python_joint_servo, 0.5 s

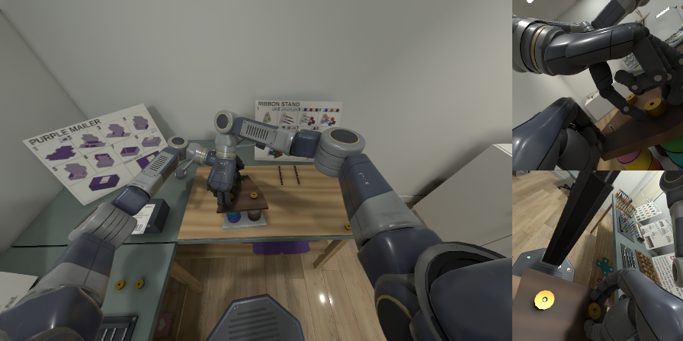R joints 3 86 -89 53 122 -100 -106, 445 27 165, -1 0 -100, -93 37 1, 32, tips 15 23 124, 24 70 125, 6 70 125, -10 40 66, -22 39 60. L joints 17 64 -64 41 127 -85 -92, 538 -14 155, -16 -57 -81, 21 78 -59, 0, tips 21 -44 80, 17 -47 124, 6 -44 75, -10 -40 66, -23 -38 59. Torso joints 581. Base. Camera 110 -10 642, 67 -10 -73, -15 -99 0
right.servo_j([0.049, 1.501, -1.558, 0.919, 2.130, -1.739, -1.850])
right.gripper.move(0.032)
right.move_thumb(0.015, 0.023, 0.124)
right.move_index(0.024, 0.070, 0.125)
right.move_middle(0.006, 0.070, 0.125)
right.move_ring(-0.010, 0.040, 0.066)
right.move_little(-0.022, 0.039, 0.060)
left.servo_j([0.290, 1.123, -1.112, 0.724, 2.218, -1.477, -1.602])
left.gripper.move(0.000)
left.move_thumb(0.021, -0.044, 0.080)
left.move_index(0.017, -0.047, 0.124)
left.move_middle(0.006, -0.044, 0.075)
left.move_ring(-0.010, -0.040, 0.066)
left.move_little(-0.023, -0.038, 0.059)
torso.move(0.581)
base.move(0.000, 0.000, 0.000)

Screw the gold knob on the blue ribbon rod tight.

right.servo_j([0.046, 1.504, -1.561, 0.914, 2.127, -1.739, -1.848])
right.gripper.move(0.023)
right.move_thumb(0.015, 0.027, 0.124)
right.move_index(0.024, 0.065, 0.125)
right.move_middle(0.006, 0.065, 0.125)
right.move_ring(-0.010, 0.039, 0.066)
left.servo_j([0.283, 1.114, -1.120, 0.708, 2.203, -1.471, -1.616])
left.move_index(0.019, -0.036, 0.120)
left.move_ring(-0.010, -0.041, 0.066)
